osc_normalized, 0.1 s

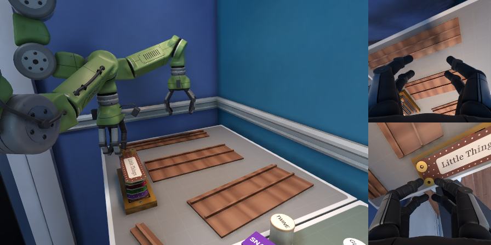R 234 90 97, 0 0 -100, -35 -94 0, 21, tips 19 -19 147, 18 18 146, -18 11 143, -18 -10 144. L 515 287 140, 0 0 -100, 94 -35 0, 67, tips 18 42 147, 18 -42 146, -18 -42 147, -18 42 147. Base. Camera 241 -589 386, 30 90 -31, 94 -33 -5

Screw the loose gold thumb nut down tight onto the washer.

[0.000, -0.024, -0.003, 0.001, -0.010, 0.314, 0.67, 0.000, 0.000, 0.000, 0.000, 0.000, 0.000, 0.000, 0.015, 0.000, 0.000, -0.009, 0.000, 0.000, 0.000, 0.000, 0.000, 0.000, 0.000, -0.07, 0.000, 0.000, 0.000, 0.000, 0.000, 0.000, 0.000, 0.000, 0.000, 0.000, 0.000, 0.000, 0.000, 0.000, 0.000]
